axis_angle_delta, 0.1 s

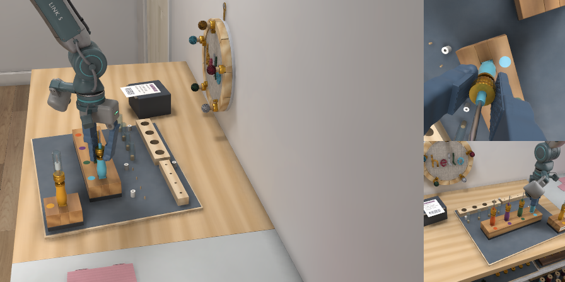R 485 139 117, 2 0 -100, -94 34 -1, 21. Base. Camera 625 -1000 822, 11 86 -51, 99 -10 4

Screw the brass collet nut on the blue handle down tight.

position: 0.2 0.4 -0.1; rotation: 0.01 0.02 -1.00 28.0; gripper: 0.0
base: 0.0 0.0 0.0
